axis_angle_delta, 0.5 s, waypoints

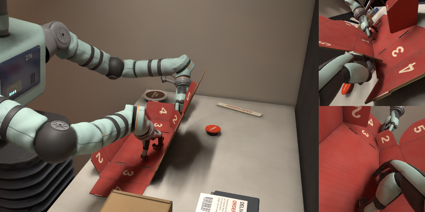R 476 111 805, 1 1 -100, 37 93 1, 37, tips 12 5 94, 13 73 96, 5 37 62. L 503 357 824, 4 -15 -99, -25 95 -16, 0, tips 28 -66 79, 24 -92 102, 5 -34 54. Base. Camera 783 -838 1467, -26 86 -44, 96 29 0

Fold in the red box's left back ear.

right position: 0.0 0.1 -1.3; rotation: 0.97 0.03 -0.23 0.9; gripper: 2.2; thumb: 0.8 0.8 0.2; index: 0.0 0.1 0.1; middle: 0.0 0.0 -0.1
left position: -2.2 -5.2 1.6; rotation: 0.60 0.26 0.75 8.1; thumb: 0.0 -0.1 0.0; index: 0.0 0.0 0.0; middle: 0.0 0.0 0.0
base: 0.0 0.0 0.0
